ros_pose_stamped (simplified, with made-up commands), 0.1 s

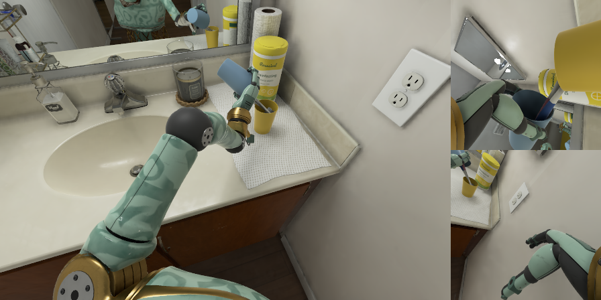R 346 -257 1110, 0 0 -100, 100 0 0, 81, tips 13 -10 103, 18 89 104, 3 90 105. L 613 232 971, 78 62 -10, -42 41 -81, 65, tips 13 0 105, 17 -78 106, 3 -77 105. Camera 124 35 1294, 56 30 -77, 47 -88 0
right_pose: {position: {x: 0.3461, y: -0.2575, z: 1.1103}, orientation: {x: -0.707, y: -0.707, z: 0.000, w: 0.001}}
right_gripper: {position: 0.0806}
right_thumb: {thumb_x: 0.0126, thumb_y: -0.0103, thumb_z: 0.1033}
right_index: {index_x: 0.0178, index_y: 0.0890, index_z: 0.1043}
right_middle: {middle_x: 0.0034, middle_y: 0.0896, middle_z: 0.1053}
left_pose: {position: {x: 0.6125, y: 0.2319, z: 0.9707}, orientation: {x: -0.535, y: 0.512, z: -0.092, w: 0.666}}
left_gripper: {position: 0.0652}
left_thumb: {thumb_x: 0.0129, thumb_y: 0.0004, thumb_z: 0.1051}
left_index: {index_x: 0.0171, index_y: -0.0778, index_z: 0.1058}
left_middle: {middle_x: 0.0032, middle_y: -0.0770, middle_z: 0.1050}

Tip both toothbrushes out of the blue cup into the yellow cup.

right_pose: {position: {x: 0.3462, y: -0.2576, z: 1.1102}, orientation: {x: -0.707, y: -0.707, z: 0.000, w: 0.001}}
left_pose: {position: {x: 0.6141, y: 0.2162, z: 0.9777}, orientation: {x: -0.486, y: 0.516, z: -0.057, w: 0.703}}
left_gripper: {position: 0.0501}
left_thumb: {thumb_x: 0.0128, thumb_y: -0.0114, thumb_z: 0.1063}
left_index: {index_x: 0.0168, index_y: -0.0713, index_z: 0.1060}
left_middle: {middle_x: 0.0034, middle_y: -0.0726, middle_z: 0.1046}
